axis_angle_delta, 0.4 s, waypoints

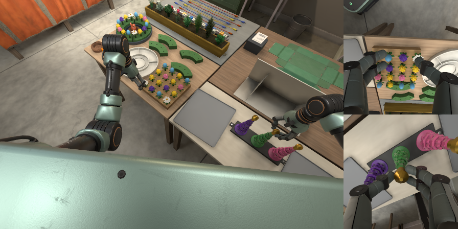R 385 -449 188, 0 0 -100, -89 -46 0, 18, tips 0 -19 145, 12 16 146, -12 17 146. L 557 230 229, 9 -7 -99, 59 81 -1, 50, tips 0 34 146, 12 -33 147, -12 -33 147. Base. Camera 116 5 815, 43 5 -90, 10 -99 0

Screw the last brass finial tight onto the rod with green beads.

right position: -0.1 0.1 0.0; rotation: 0.00 0.00 1.00 24.3; gripper: 2.6; thumb: 0.0 -0.3 0.0; index: 0.0 0.3 0.0; middle: 0.0 0.3 0.0
left position: 0.0 0.0 0.0; gripper: 5.0; thumb: 0.0 0.0 0.0; index: 0.0 0.0 0.0; middle: 0.0 0.0 0.0
base: 0.0 0.0 0.0
